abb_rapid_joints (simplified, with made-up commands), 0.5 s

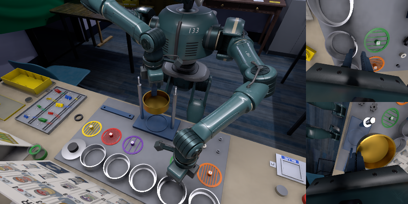R joints 128 12 -113 98 -54 75 -52, 399 -4 228, 0 -1 -100, 82 57 0, 3. L joints 94 22 -109 57 -77 78 -75, 600 184 70, -1 0 -100, -95 30 1, 24. Torso joints 347. Base. Camera 859 208 672, -64 -30 -70, -41 91 -2
T_ROB_R: MoveAbsJ [127.7,12.4,-112.7,97.9,-54.3,74.9,-51.7], v10, fine, tool0;
T_ROB_R: g_MoveTo 3.0;
T_ROB_L: MoveAbsJ [94.3,22.0,-109.1,57.0,-76.6,78.0,-74.8], v10, fine, tool0;
T_ROB_L: g_MoveTo 24.5;
Set_torso [347.4];
Set_base [0.0,0.0,0.0];

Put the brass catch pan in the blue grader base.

T_ROB_R: MoveAbsJ [123.5,8.4,-123.9,111.9,-64.1,55.0,-26.6], v300, fine, tool0;
T_ROB_R: g_MoveTo 0.5;
T_ROB_L: MoveAbsJ [94.4,22.1,-109.1,57.1,-76.6,78.0,-74.7], v10, fine, tool0;
Set_base [0.0,0.1,0.0];
